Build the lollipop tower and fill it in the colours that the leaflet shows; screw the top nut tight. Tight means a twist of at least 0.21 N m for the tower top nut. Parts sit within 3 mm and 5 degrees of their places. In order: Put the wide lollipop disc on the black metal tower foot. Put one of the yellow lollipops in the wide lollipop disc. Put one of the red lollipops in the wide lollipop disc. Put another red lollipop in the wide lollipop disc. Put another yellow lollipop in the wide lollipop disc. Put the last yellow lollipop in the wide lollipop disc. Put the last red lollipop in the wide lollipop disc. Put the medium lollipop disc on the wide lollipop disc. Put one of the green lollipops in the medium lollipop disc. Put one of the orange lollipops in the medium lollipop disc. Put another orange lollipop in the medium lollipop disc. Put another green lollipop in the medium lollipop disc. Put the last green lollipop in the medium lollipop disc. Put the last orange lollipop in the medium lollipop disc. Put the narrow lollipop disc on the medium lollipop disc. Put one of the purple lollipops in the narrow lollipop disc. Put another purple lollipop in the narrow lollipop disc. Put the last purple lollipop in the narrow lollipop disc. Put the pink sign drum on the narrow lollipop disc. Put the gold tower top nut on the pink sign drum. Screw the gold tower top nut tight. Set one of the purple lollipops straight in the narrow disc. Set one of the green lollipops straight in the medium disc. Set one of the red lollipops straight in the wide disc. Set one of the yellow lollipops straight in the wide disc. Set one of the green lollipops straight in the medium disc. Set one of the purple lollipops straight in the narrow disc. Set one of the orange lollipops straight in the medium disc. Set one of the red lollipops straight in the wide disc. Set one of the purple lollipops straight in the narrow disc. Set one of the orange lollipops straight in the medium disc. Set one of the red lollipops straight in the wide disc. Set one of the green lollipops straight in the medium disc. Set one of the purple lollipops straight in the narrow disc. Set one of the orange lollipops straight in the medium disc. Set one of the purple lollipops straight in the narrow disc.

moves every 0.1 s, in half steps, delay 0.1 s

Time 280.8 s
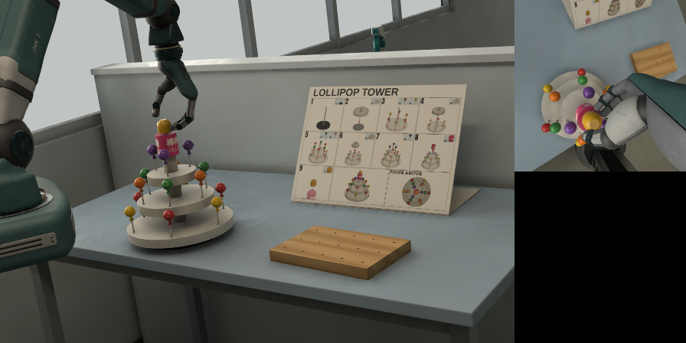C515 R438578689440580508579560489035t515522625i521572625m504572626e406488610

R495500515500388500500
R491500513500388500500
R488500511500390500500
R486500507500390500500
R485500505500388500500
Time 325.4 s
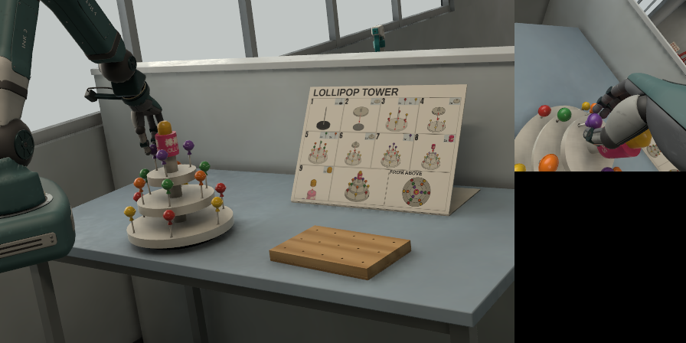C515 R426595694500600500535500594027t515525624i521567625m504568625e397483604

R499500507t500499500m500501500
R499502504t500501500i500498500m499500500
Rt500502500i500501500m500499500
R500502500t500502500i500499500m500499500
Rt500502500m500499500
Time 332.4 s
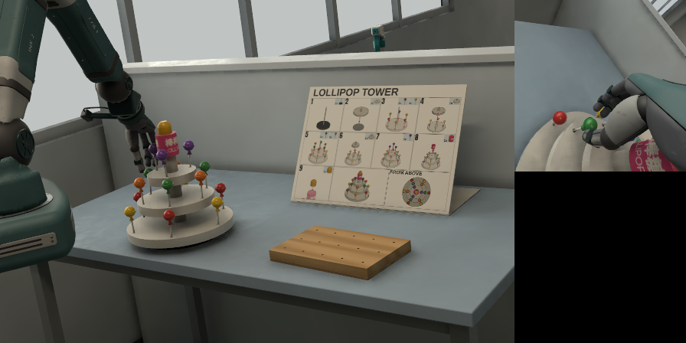C515 R420604700500600500530500596034t515522624i521571625m504571626e397489614

R482470508500496500500
R470498514500492500500
R462526517500490500500
R464548517500492500500
R478564510
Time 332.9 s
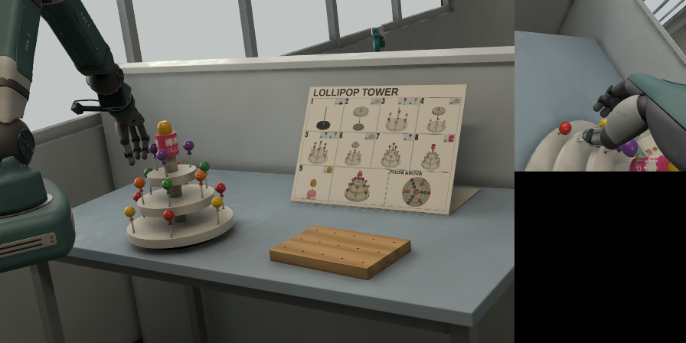C515 R413603703500600500524500597033t515523624i521571625m504571626e395487612

R492568503
R497558500
R497550500
R498546499
R500542500
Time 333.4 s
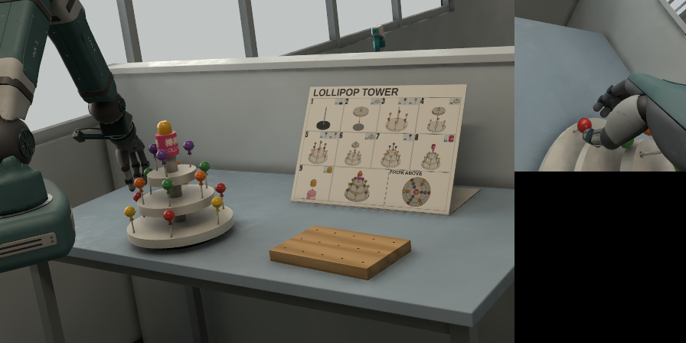C515 R411619704500600500523500597033t515523624i521571625m504571626e396495623

R500534500
R498524499
hold
hold
R501500498
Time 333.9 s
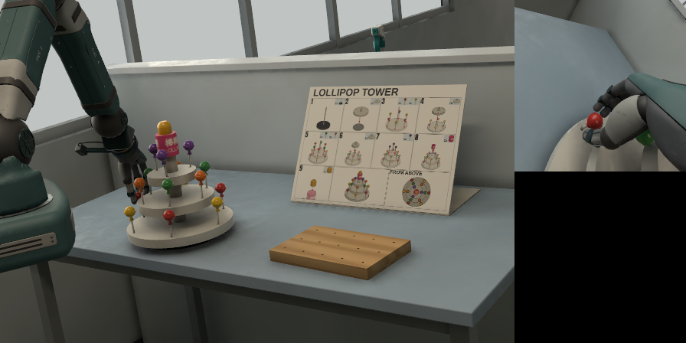C515 R411625704500600500523500597033t515523624i521571625m504571626e397499627

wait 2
Rt500505500i500495500m500494500
hold
Ri500495500
Rt500501500i500499500m500499500
Rt500502500i500499500m500499500
Rt500501500i500499500
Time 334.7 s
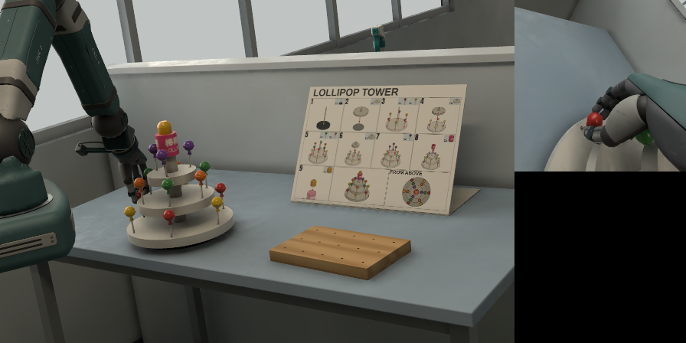C515 R411625704500600500523500597023t515528624i521566625m504565626e397499627

Rt500502500i500498500m500498500
R502498501
R504496501t500503499
R507498501i500498499m500499499
R509500502500502500500
Rt500502500
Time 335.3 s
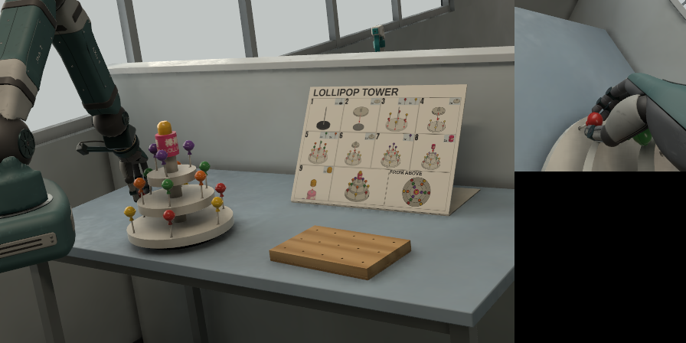C515 R412625704500600500523500597020t515529624i521565625m504564625e397499627

R504500501i500498500
R503502500
hold
hold
hold
Rt500501500i500499500
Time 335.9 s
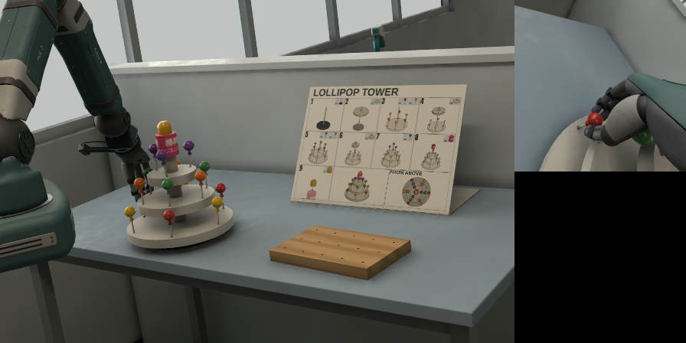C515 R413625704500600500524500597020t515529624i521564625m504563625e398500627

Rt500501500i500500499
Rt500498500i500502500m500502500
Rt500496500i500505500m500505500
Rt500493500i500507500m500507500
R500500500t500495500i500505500
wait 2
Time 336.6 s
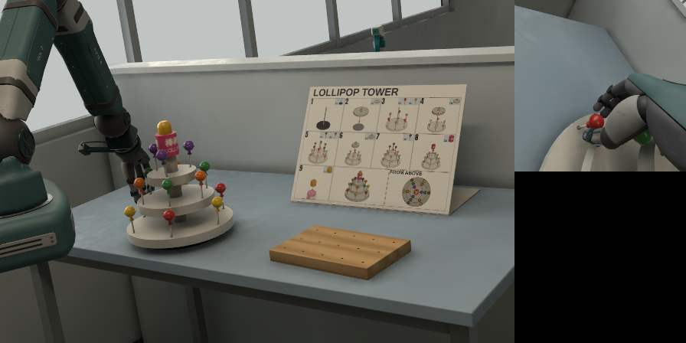C515 R413625704500600500524500597033t515522625i521571625m504570625e398500627

R500490500
R500474500
R500448500
R500420500
R500396497
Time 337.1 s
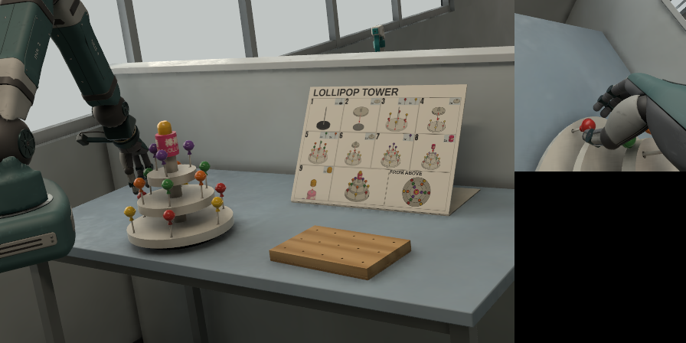C515 R413617704500600500524500597033t515522625i521571625m504571625e397496624

R500380497
R510384501500502500500
R525398505500504500500
R549424508500510500500
R577452511500514500500
